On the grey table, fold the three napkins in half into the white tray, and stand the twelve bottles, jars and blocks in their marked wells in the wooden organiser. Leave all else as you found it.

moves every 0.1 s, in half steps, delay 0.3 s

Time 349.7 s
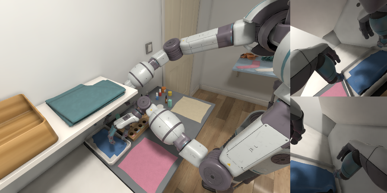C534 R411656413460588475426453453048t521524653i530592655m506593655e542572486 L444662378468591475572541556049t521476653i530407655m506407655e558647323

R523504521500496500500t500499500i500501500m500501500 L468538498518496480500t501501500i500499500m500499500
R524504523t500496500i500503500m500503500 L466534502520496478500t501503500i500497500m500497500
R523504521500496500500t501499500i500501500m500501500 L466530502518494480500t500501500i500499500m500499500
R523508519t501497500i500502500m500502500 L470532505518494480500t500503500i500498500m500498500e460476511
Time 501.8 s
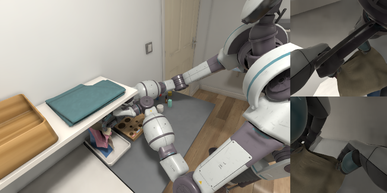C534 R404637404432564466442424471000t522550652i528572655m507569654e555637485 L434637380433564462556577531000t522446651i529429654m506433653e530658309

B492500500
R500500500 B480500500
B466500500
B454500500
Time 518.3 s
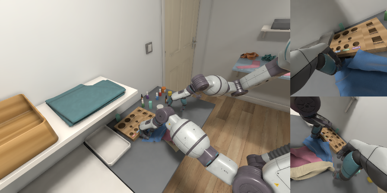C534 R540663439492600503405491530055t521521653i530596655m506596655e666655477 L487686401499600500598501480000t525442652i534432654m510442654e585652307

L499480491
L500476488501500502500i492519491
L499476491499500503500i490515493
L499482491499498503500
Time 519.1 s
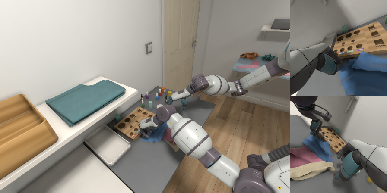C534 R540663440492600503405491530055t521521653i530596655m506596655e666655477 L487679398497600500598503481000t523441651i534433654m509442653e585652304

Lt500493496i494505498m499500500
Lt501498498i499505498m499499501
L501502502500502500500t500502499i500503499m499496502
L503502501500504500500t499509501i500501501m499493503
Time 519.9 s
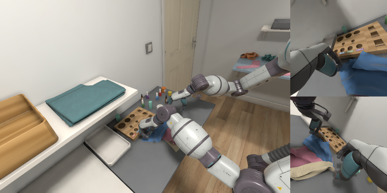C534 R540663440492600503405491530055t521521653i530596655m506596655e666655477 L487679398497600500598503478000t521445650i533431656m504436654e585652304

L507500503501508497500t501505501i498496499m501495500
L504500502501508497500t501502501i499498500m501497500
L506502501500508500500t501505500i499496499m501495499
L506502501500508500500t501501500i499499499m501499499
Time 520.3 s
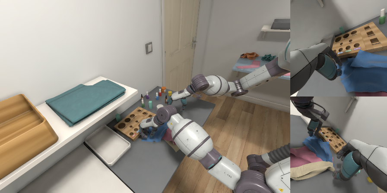C534 R540663440492600503405491530055t521521653i530596655m506596655e666655477 L489679399498600500596502472011t520458652i531426656m504427655e584652302

L507504500501508497500t500504500i499496499m501496499
L504504500501508497500t500506500i500494500m500494500
L504506500499508498500t501509501i500491500m501491500
L503506501t501510501i500490500m501490500
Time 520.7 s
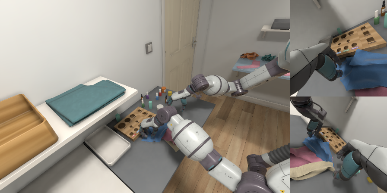C534 R540663440492600503405491530055t521521653i530596655m506596655e666655477 L490680399499600501594501467018t521461653i530423654m505423654e584652301

L501504502500502500500t501510500i500490500m500489500
Lt500511500i500490500m500489500
Lm500493500
Lt500504500
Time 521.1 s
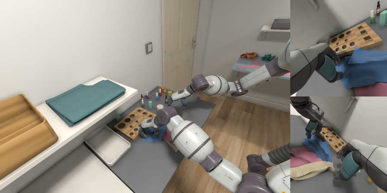C534 R540663440492600503405491530055t521521653i530596655m506596655e666655477 L491681399500600500593500463042t521473653i530411655m506411654e584652300

hold
hold
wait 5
L500506500
L502510499
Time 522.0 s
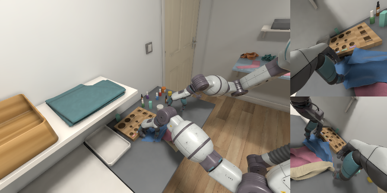C534 R540663440492600503405491530055t521521653i530596655m506596655e666655477 L491681399500600500593500463055t521480653i530404655m506404654e584652300

L502516499
L499518498
L499518498
L500512500
hold
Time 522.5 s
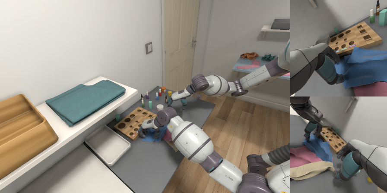C534 R540663440492600503405491530055t521521653i530596655m506596655e666655477 L491683399500600500593500463055t521480653i530404655m506404654e585652300

L502502499
hold
hold
hold
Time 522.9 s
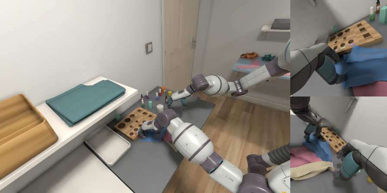C534 R540663440492600503405491530055t521521653i530596655m506596655e666655477 L491685399500600500593500463055t521480653i530404655m506404654e586653300

L498504501
L498506501
L500508500
L502508499
hold
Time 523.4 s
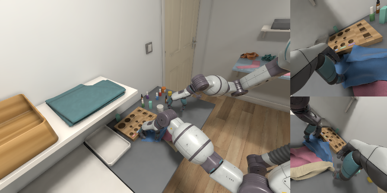C534 R540663440492600503405491530055t521521653i530596655m506596655e666655477 L491686399500600500593500463055t521480653i530404655m506404654e586653300

L500510500
L500508500i499499500
Lt500501500
hold
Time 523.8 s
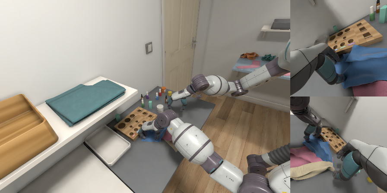C534 R540663439492600503405491530055t521521653i530596655m506596655e666655477 L491686399500600500593500463056t521480653i530404654m506404654e586653300

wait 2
Lt501489499i500507499m500504499
Lt502476496i500515497m500508498
Lt503467493i500521496m500511498
Lt503465491i500520496m500511498
Lt501482495m500510499
L500504500t500498501i500504500m500507500
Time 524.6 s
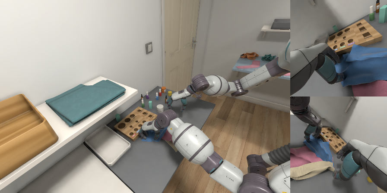C534 R540663439492600503405491530055t521521653i530596655m506596655e666655477 L491687399500600500593500463025t523460650i529418652m506411653e586653300

L502504499t499507503i500500501m500504501
L502506499t499510504i500498502
Lt499510504i500497502m500501501
L502508499t499507503i500496502
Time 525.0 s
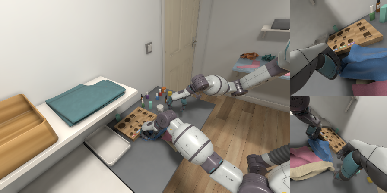C534 R540663440492600503405491530055t521521653i530596655m506596655e666655477 L491687399499600500593501463004t523448648i529427651m506420652e586653300

Lt499512503i500490503m500498502
Lt499518503i501485503m500493502
L498502501500500500500t499524502i501480502m500488501
Lt499525501i501479501m500485501
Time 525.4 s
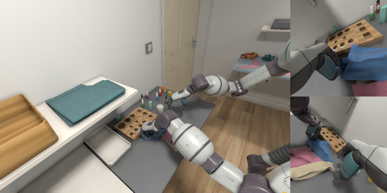C534 R540663439492600503405491530055t521521653i530596655m506596655e666655477 L491687399499600501593501463013t522456651i529425653m506420653e586653300

Lt499520500i500483500
Lt500514500m500498500
L502504499t500508500
Lt500503501i500500501
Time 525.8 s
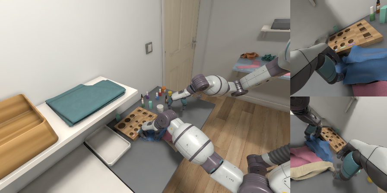C534 R540663440492600503405491530055t521521653i530596655m506596655e666655477 L490686399499600501593501463055t521480653i530403654m506406654e586653300

Lt500499501i500507500m500502500
L500506500t500497501i500509500
L500508500t501496501i500509500
Lt501494500
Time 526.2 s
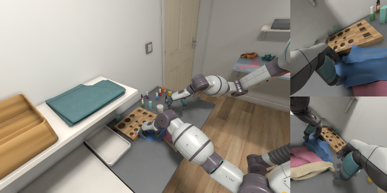C534 R540663440492600503405491530055t521521653i530596655m506596655e666655477 L490686399499600501593501463061t521485653i530401655m506407654e586653300

Lt501492500
Lt501491499i500503499
Lt501490499
L499506498t501489499i500503499
Lt501489499
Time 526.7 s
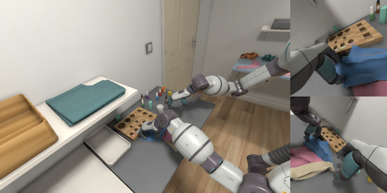C534 R540663439492600503405491530055t521521653i530596655m506596655e666655477 L490686399499600501593501463054t521483654i530408655m506408654e586653300

Lt501491499m500501500
L500508500i500499500
Li500498501
hold
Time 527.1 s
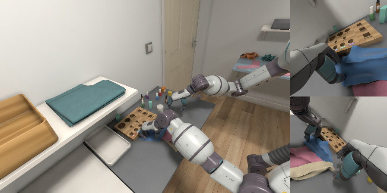C534 R540663440492600503405491530055t521521653i530596655m506596655e666655477 L491686399500600500593501463047t521476653i530411654m506408654e586653300

hold
Lt500498500
Lt500499500i500498500
Lt500500501
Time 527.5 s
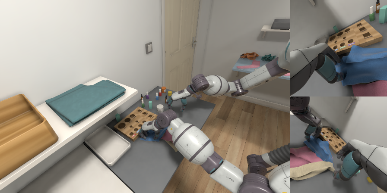C534 R540663439492600503405491530055t521521653i530596655m506596655e666655477 L491686399499600501593501463042t522472653i530410655m506409654e586653300

Lt500501501i500497500
hold
Lt500502500i500499500
Lt500503500i500501500
hold
Lt500504500
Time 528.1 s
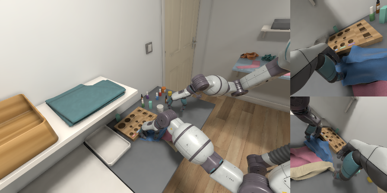C534 R540663440492600503405491530055t521521653i530596655m506596655e666655477 L491686399499600501593501463043t522472653i530408654m506409654e586653300

hold
Lt499504501
Lt499505501m500499500
hold
Lt499506501
hold
Lt499507501
hold
hold
Lt499508500
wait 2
Lt499507501
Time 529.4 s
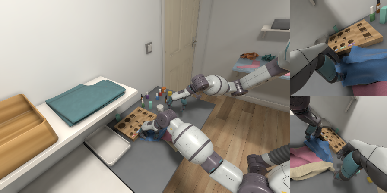C534 R540663440492600503405491530055t521521653i530596655m506596655e666655477 L490686399499600501593501463044t521473653i530409654m506408654e586653300

hold
hold
L501510497
hold
L502508499
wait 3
Lt500505500
hold
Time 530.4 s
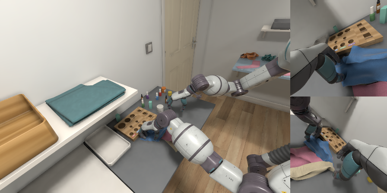C534 R540663440492600503405491530055t521521653i530596655m506596655e666655477 L490686399499600501593501463047t521476653i530409654m506408654e586653300

hold
Lt500504501
L502510499
hold
hold
L502508499
hold
hold
Lt500503500
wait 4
L502510499
Lt500503501
L502508499
hold
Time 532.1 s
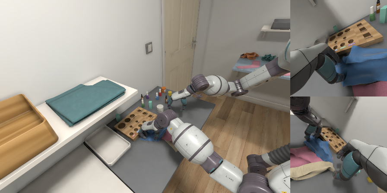C534 R540663439492600503405491530055t521521653i530596655m506596655e666655477 L490686399499600501593501463046t521476653i530409654m506408654e586653300

hold
hold
Lt500503500
hold
hold
hold
hold
hold
hold
hold
Lt500502500
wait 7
Lt500502501
Li499500501
hold
hold
L501510497
Li500500499
hold
L499508498i501500499
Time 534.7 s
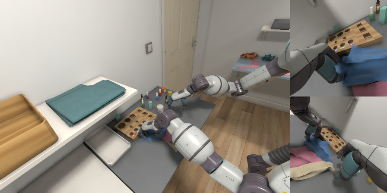C534 R540663440492600503405491530055t521521653i530596655m506596655e666655477 L490686399499600501593501463046t521475654i529409655m506408654e586653300

Lt500502500
hold
L502508499
hold
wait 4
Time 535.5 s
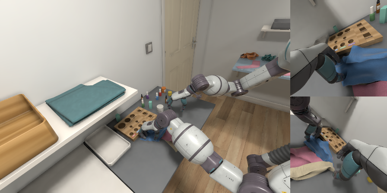C534 R540663440492600503405491530055t521521653i530596655m506596655e666655477 L490686399499600501593501463046t522475653i530409654m506408654e586653300

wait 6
Lt499502499
hold
hold
L502508499
Lt499501501i499500501
Lm500501501
hold
L499510498
Li500499500
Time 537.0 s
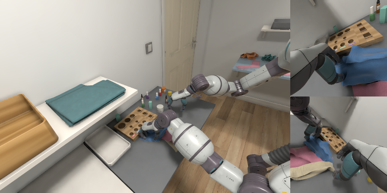C534 R540663440492600503405491530055t521521653i530596655m506596655e666655477 L491686399499600501593501463046t521475653i529409655m506409655e586653300

hold
L501508497
Lm500500499
Lt500501501
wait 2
Li501499500
Lt500502500
hold
L500508500
Li499500500
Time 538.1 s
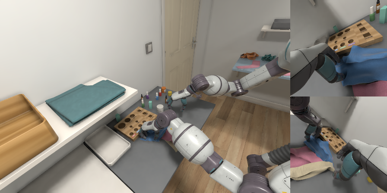C534 R540663439492600503405491530055t521521653i530596655m506596655e666655477 L490686399499600501593501463046t521475653i530409655m506409654e586653300

Lt499502500
hold
hold
hold
hold
Li501500500
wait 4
Lt500502499
hold
hold
L502508499
Lt500500501i499500500
L500508500
Lt500500501
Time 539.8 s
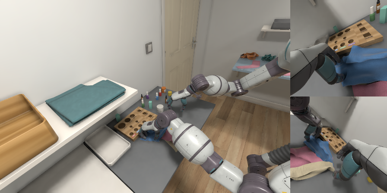C534 R540663439492600503405491530055t521521653i530596655m506596655e666655477 L490686399499600501593502463047t521476652i530409655m506409654e586653300

hold
hold
hold
hold
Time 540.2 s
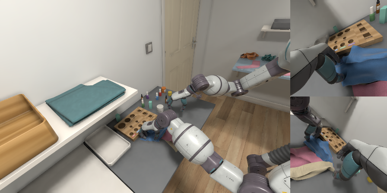C534 R540663440492600503405491530055t521521653i530596655m506596655e666655477 L490686399499600501593501463047t521476653i529409655m506409654e586653300

L499508498t501499501
hold
Lt501499500
hold
L500508500
L500506500i501500500
Lt500499500
hold
L500508500
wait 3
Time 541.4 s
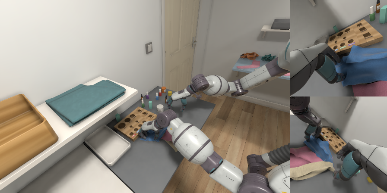C534 R540663439492600503405491530055t521521653i530596655m506596655e666655477 L490686399499600500593501463046t521476653i530409655m506409654e586653300

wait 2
L500502500500500500500t500501499i500497500m500497500
L500504500t500502499
L500506500i499497500
Lt500502500i499496500
Lt500501501
Li500496501m500500501
hold
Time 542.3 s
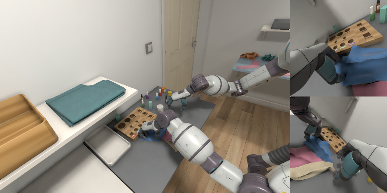C534 R540663440492600503405491530055t521521653i530596655m506596655e666655477 L491686399499600501593501463050t521477652i530408654m506406654e586653300

Li501500500
hold
Lt500497500i500504500m500503500
Lt500493499m500503499
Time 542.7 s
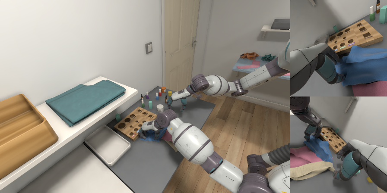C534 R540663440492600503405491530055t521521653i530596655m506596655e666655477 L490686399499600501593501463051t521477653i530405655m506407655e586653300

Lt502478496i500514498m500507498
Lt503464491i500522495m500512497
Lt503467489i500525493m500513497
Lt502479493i500517495m500511498
Lt500495499i500506499
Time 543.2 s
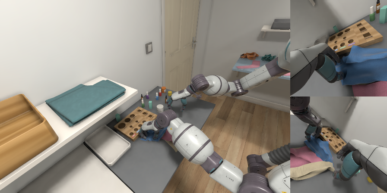C534 R540663440492600503405491530055t521521653i530596655m506596655e666655477 L490687399499600501593501463020t523456650i530418653m506414653e586653300

L500502500t499501501i500503500m500502501
L500504500t499506503i500501501m500500502
L500506500t498509504i500499501m500499502
L500508500t499509504i500498502
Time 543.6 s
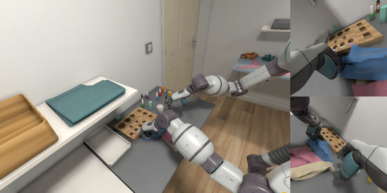C534 R540663440492600503405491530055t521521653i530596655m506596655e666655477 L490687399499600501593501463000t524445647i530426651m506424652e586653300

L500508500500500500500t499507503i500497502m500499501
hold
L500508500t499508502i500494502m500497501
L500506500t499512502i500492502m500495501
Lt499513502i500491502m500494501
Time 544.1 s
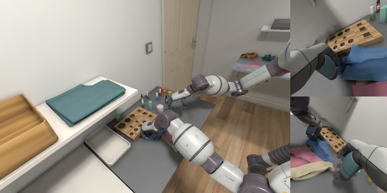C534 R540663439492600503405491530055t521521653i530596655m506596655e666655477 L490687399499600501593501463007t522453651i530427653m506424653e586653300

Lt499512502i500491502m500495501
Lt500510502i500492502
Lt500510502i500492502m500497501
Lt500509502m500498501
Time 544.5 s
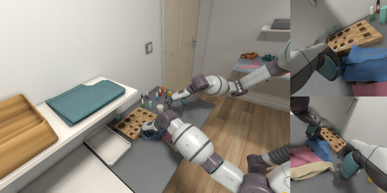C534 R540663440492600503405491530055t521521653i530596655m506596655e666655477 L490686399499600501593501463020t521461652i530422654m506419654e586653300

Li500493501m500500501
Lt500508501m500501500
hold
hold
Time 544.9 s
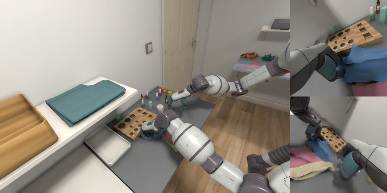C534 R540663439492600503405491530055t521521653i530596655m506596655e666655477 L490686399499600501593501463027t521465653i530418655m506417655e586653300

hold
Lt500499500i500501500m500502499
L502508499499500498500t501485497i500510498m500506498
L502506499496500498500t503472491i500519494m500510496
L500506500496500498500t504465486i500525491m500512495
Lt503475489i500518493m500509497
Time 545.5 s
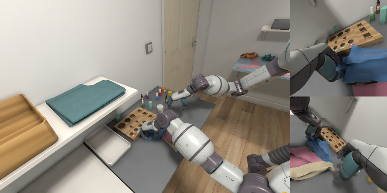C534 R540663439492600503405491530055t521521653i530596655m506596655e666655477 L490686399499600501593501463024t522463653i530417655m506420654e586653300

Lt502481492
Lt502480491i499516494m501505499
Lt502481492i499516494m501505499
Lt501485494i499515495m500504499
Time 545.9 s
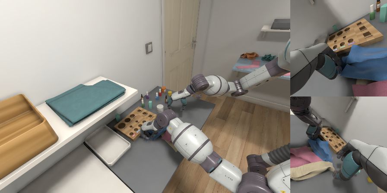C534 R540663440492600503405491530055t521521653i530596655m506596655e666655477 L490687399500600499593499463000t523447648i531429652m506430650e586653301

Lt501490497i499511497m500503500
L500500500t500496500i499507499m500501501
Lt499500501i499504499m500500501
Lt499502501i499503499m500499501
Lt500499500i499505499m500501500
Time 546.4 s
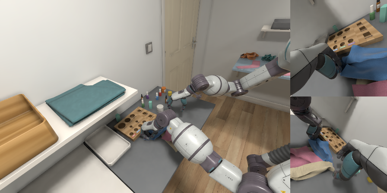C534 R540663439492600503405491530055t521521653i530596655m506596655e666655477 L490686399500600499593500463000t523447649i530429653m506431652e586653301

Lt502487495i500512496m500505498
Lt503475488i500519492m500509496
Lt504472487i499521491m501509496
hold
Lt504472487
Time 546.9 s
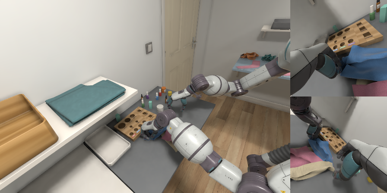C534 R540663440492600503405491530055t521521653i530596655m506596655e666655477 L490686399500600499593500463000t522449650i530430653m506432652e586653301

Li501523491m500508497
Lt505471486i501523490
Li500523490m500509496
Li500524489
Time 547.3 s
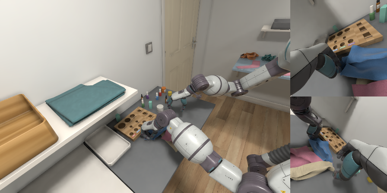C534 R540663440492600503405491530055t521521653i530596655m506596655e666655477 L490686399500600499593500463000t521448650i528430654m506434652e586653301

hold
Lt505471486
L499502498
L498498497
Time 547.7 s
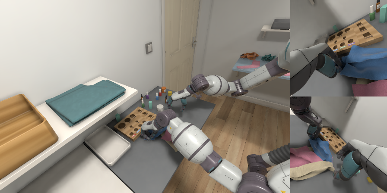C534 R540663440492600503405491530055t521521653i530596655m506596655e666655477 L491686399500600499593500463000t519447650i527430654m505435652e586653301

L499494494m502509496
L497488492501498502500
L499480491502498503500
L499476491502498503500
